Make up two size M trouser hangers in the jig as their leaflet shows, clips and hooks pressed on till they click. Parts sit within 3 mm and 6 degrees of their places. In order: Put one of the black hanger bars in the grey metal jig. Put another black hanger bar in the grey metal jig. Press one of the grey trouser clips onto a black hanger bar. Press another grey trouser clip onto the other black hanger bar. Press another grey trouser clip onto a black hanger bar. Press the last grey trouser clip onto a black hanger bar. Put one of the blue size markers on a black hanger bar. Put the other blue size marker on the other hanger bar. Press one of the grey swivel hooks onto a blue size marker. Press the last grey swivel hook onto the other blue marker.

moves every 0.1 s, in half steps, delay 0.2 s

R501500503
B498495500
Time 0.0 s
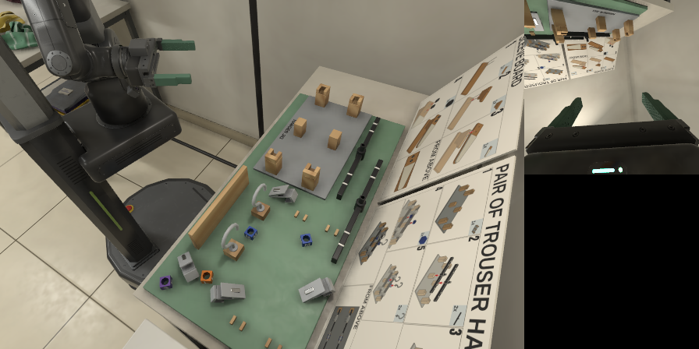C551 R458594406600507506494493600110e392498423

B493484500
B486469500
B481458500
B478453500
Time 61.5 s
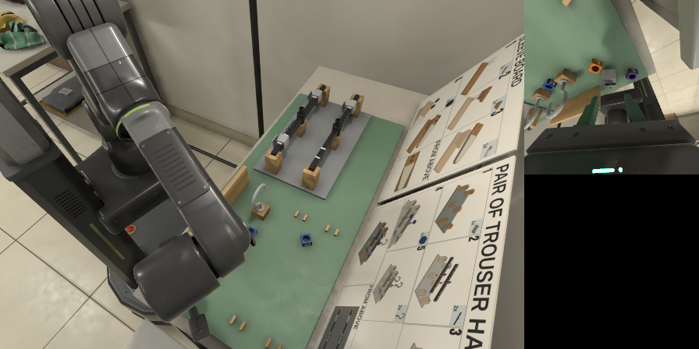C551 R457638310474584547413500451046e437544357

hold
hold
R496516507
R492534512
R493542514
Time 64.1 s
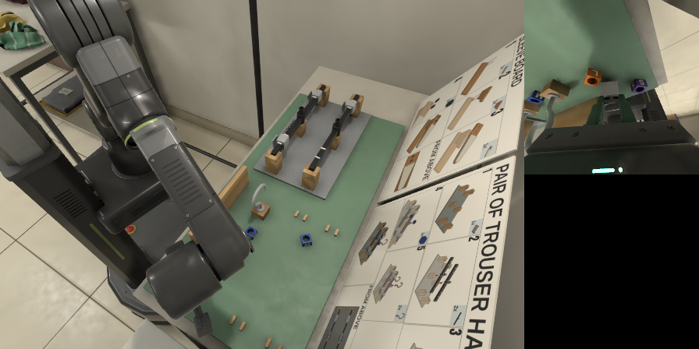C551 R456649314473584547413500451025e439546355

R501414503
R504412505
R510414514498498496500
R533430537490494486500
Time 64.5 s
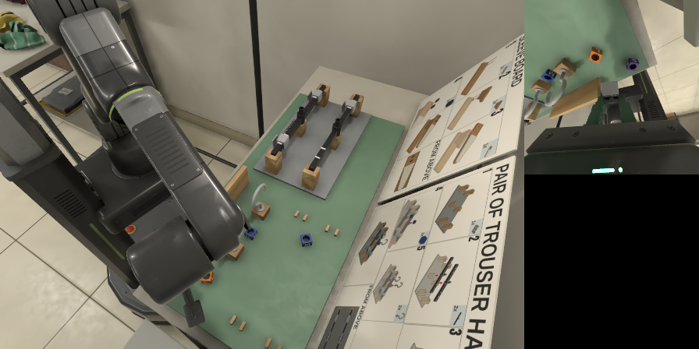C551 R456632314474584547413500451025e435541360

R557448562483490474500
R575468582480486469500
R582480589477486466500
R587492592474484463500
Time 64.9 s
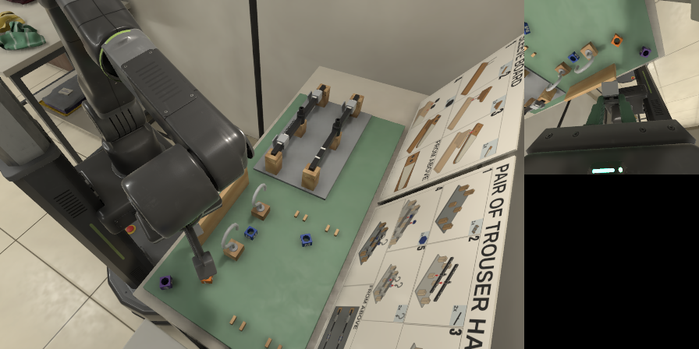C551 R467618325485592536418508444025e428532378

R587498592471484464500
R587500592472484467500
R586500591471482468500
R587500589468482469500
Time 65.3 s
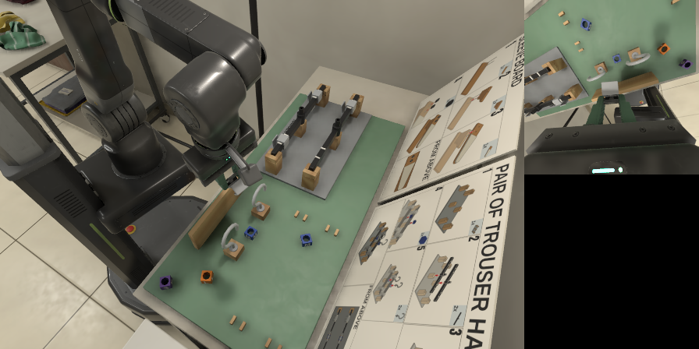C551 R483617342503598518427514434025e421526392

R587502589468482469500
R585514588467484471500
R582526586466484472500
R577538576468486476500
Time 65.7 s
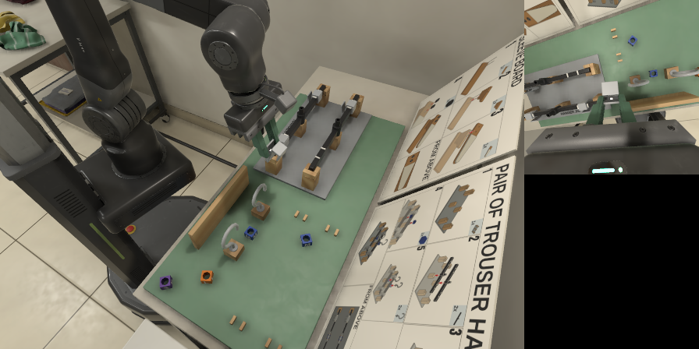C551 R502617361524597496439512421025e414524403

R569548563473488482500
R554552541482490488500
R543550519489494491500
R532548502494498494500
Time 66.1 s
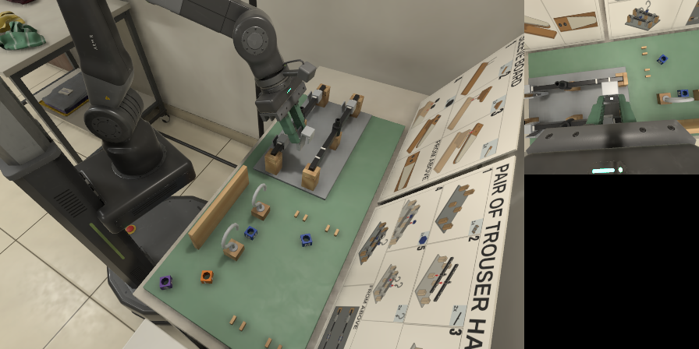C551 R519627377540589478449501414025e421525408

R523542494
R512524493
R502508497
hold
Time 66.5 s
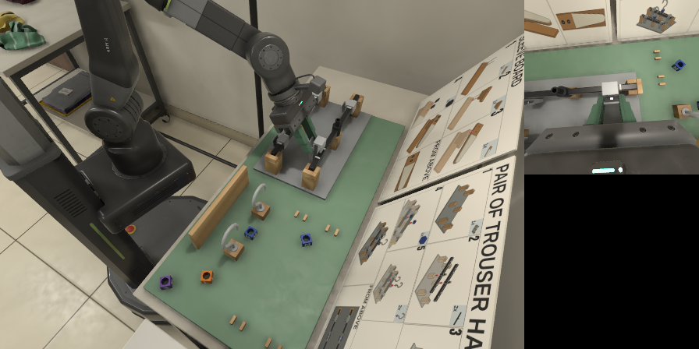C551 R525635376542588476450500414025e429527408

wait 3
R497498501
R496498499
hold
hold
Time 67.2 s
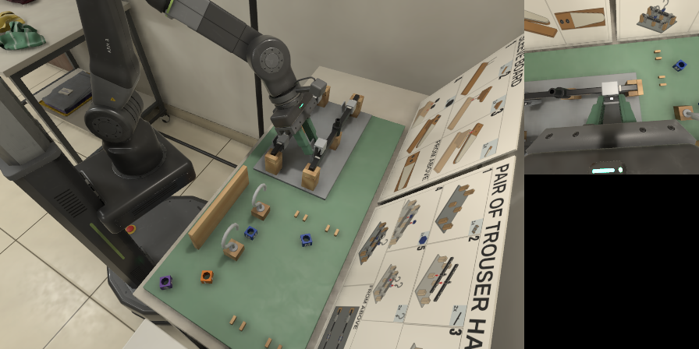C551 R524636376542588476450500414025e430527408

hold
R501504498
R505508496
R504512498
R500512500
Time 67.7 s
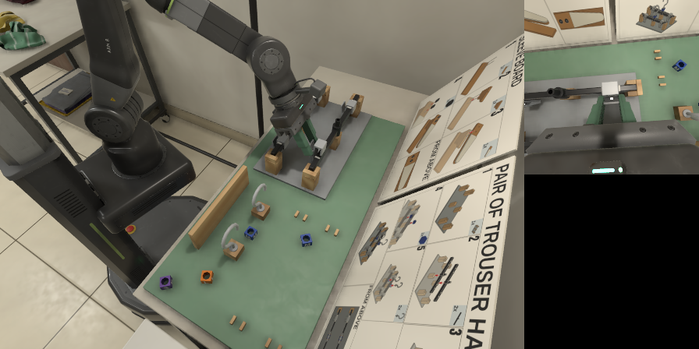C551 R525637375542588476450501414025e431528407

R497510501
R499510502
hold
hold
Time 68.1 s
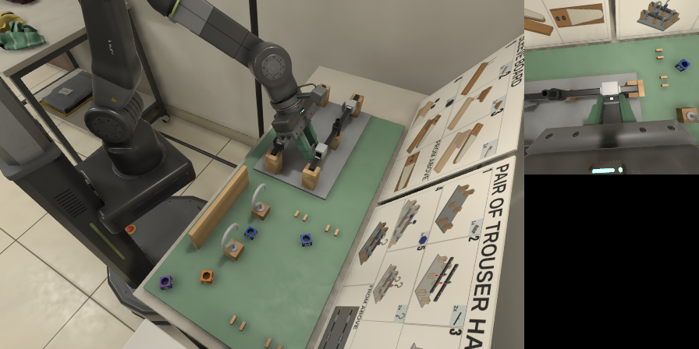C551 R525639375542588476450501414025e433528407

R497498501
hold
R497500501
R497508501
R497514501
R499516502
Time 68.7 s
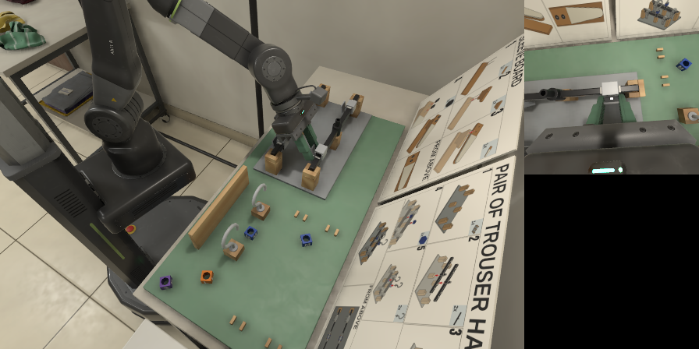C551 R525640375542588476450501414025e434529407

R499516502501500503500
R499516502
R499522502502500504500
R499528502503500507500
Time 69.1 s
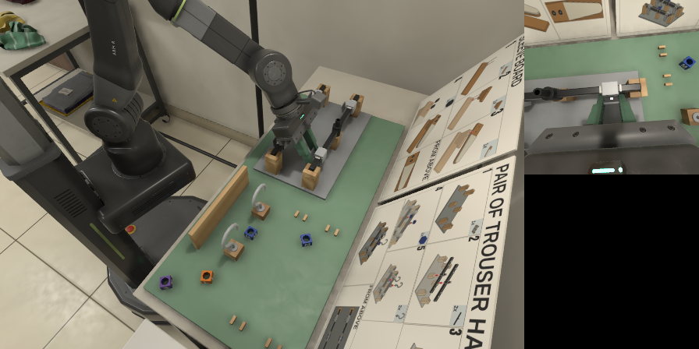C551 R525642375542587476450500414025e436529407

R500532500504500508500
hold
hold
R499522502504500508500
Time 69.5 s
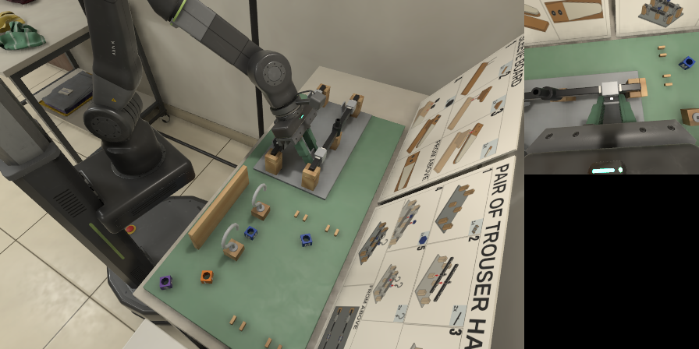C551 R525643375543587475450500414025e437529407

R498510503502500504500
R498500503
R496492502502500501500
R498490503
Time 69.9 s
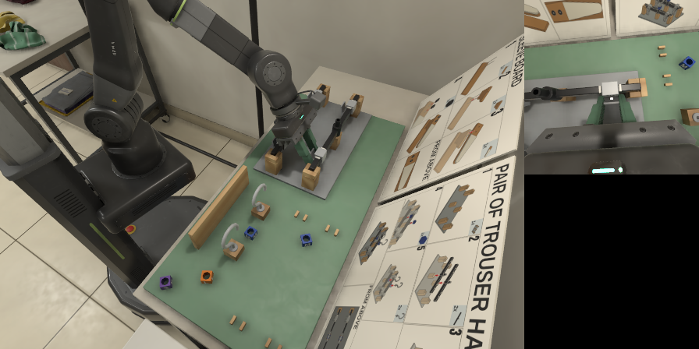C551 R525643375542587476450500414025e436529407

R499492502
hold
hold
R497500501
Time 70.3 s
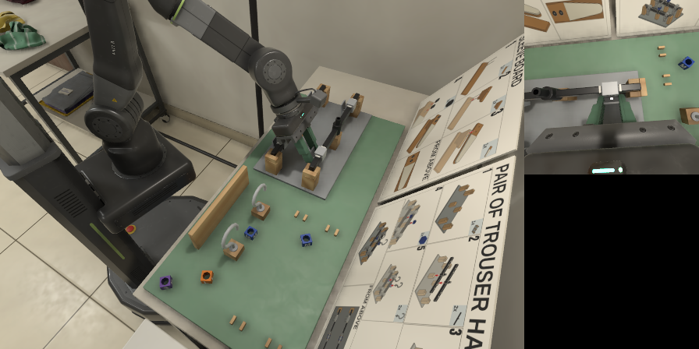C551 R525642375542588476450500414025e435529407

R497504501
hold
R499502502500500500510
R499500502500500500509
hold
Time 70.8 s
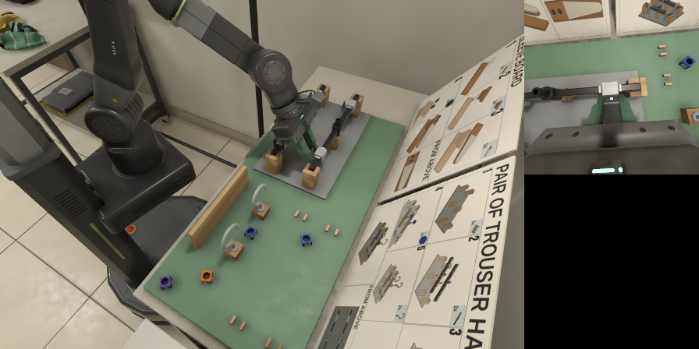C551 R525643375542588476450500414025e435529407

hold
hold
R497498501
hold
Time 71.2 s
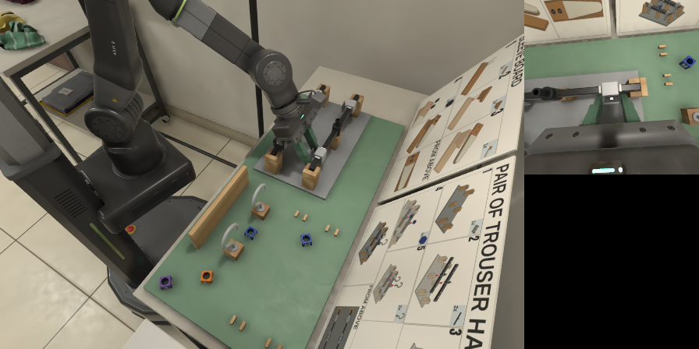C551 R525643375542588476450500414034e436529407

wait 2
R492472504
R484448502501500503500
R468446479508500513500
R454464450517502528503
R445486427524502540500
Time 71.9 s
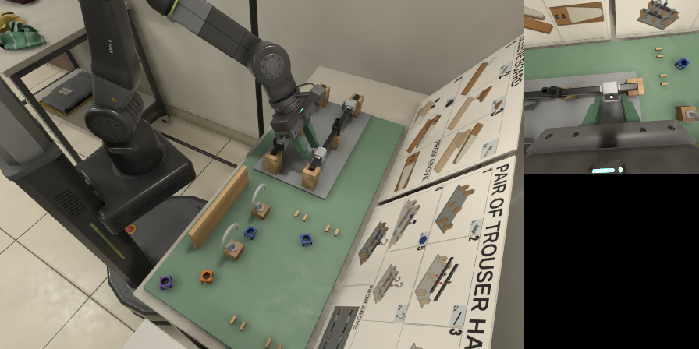C551 R523636375540589476450500414034e429527407

R440504417529502546504
R437512410532502550500
R437512407532502550500
R436512404530502552500
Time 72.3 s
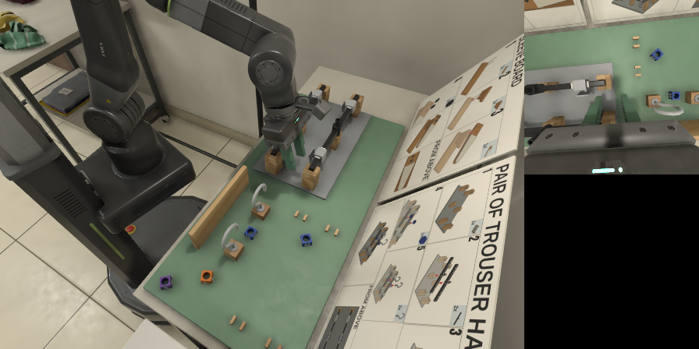C551 R511633359512599494448501414038e435529398

R435512406529502551503
R437512410527502549500
R441516419525502546500
R456530447517502533500
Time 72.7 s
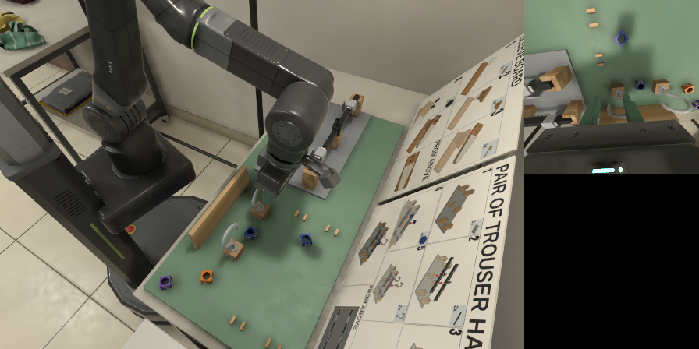C551 R498636339476596517447502415041e449540380

R472538477508502517500
R485524497503500507500
R493508500
hold
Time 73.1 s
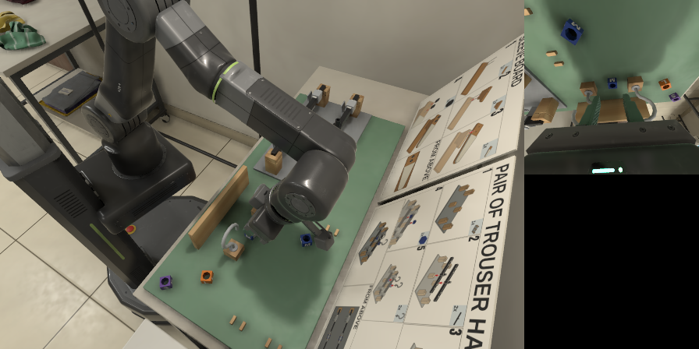C551 R490641330459587527446501416041e456547372

hold
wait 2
R501500503
hold
R501500503
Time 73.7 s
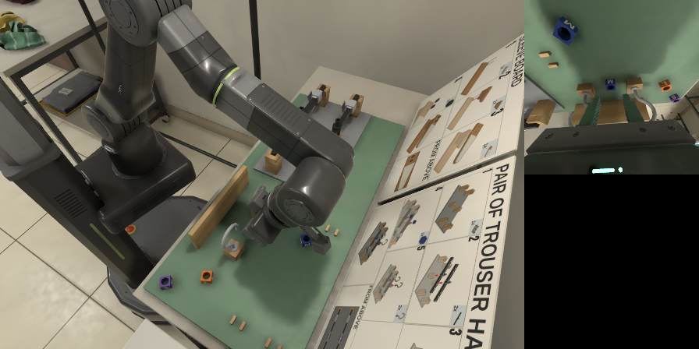C551 R490642330458586528446500416041e456548371

hold
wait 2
R492522504
R487546508498500499500
R486552510
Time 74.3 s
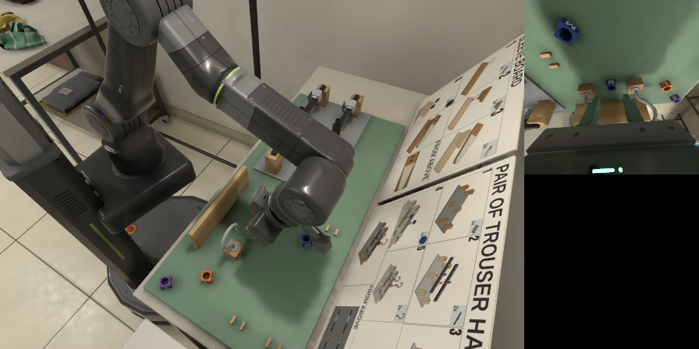C551 R490643330458586528446500416041e456548371

R489540509
R492524504
hold
hold
